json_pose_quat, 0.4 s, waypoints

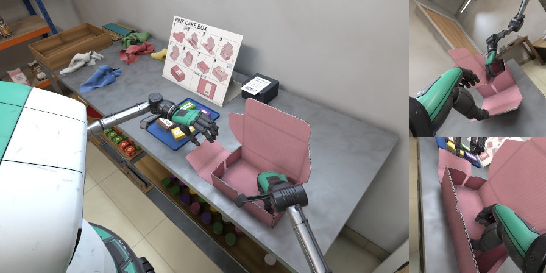R 506 -45 820, 5 5 -100, 67 74 7, 48, tips 14 15 125, 21 78 125, 4 78 125, -12 78 121, -28 80 109. L 516 212 887, 14 -64 -75, -16 74 -66, 72, tips 13 2 124, 21 -85 125, 4 -85 125, -12 -86 121, -28 -88 109. Base. Camera 136 -258 1510, 45 55 -71, 70 -70 -10
{"right": {"position": [0.506, -0.045, 0.820], "rotation": [0.014, 0.362, 0.932, 0.034], "gripper": 0.048, "thumb": [0.014, 0.015, 0.125], "index": [0.021, 0.078, 0.125], "middle": [0.004, 0.078, 0.125], "ring": [-0.012, 0.078, 0.121], "little": [-0.028, 0.080, 0.109]}, "left": {"position": [0.516, 0.212, 0.887], "rotation": [0.038, -0.099, 0.931, -0.348], "gripper": 0.072, "thumb": [0.013, 0.002, 0.124], "index": [0.021, -0.085, 0.125], "middle": [0.004, -0.085, 0.125], "ring": [-0.012, -0.086, 0.121], "little": [-0.028, -0.088, 0.109]}, "base": [0.000, 0.000, 0.000]}

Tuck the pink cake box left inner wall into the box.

{"right": {"position": [0.505, -0.046, 0.804], "rotation": [0.013, 0.363, 0.931, 0.043], "gripper": 0.045, "thumb": [0.019, 0.018, 0.125], "index": [0.021, 0.078, 0.126], "little": [-0.027, 0.080, 0.109]}, "left": {"position": [0.520, 0.164, 0.902], "rotation": [0.037, -0.098, 0.929, -0.355], "gripper": 0.051, "thumb": [0.018, -0.019, 0.124], "ring": [-0.012, -0.085, 0.121]}, "base": [0.000, 0.000, -0.002]}
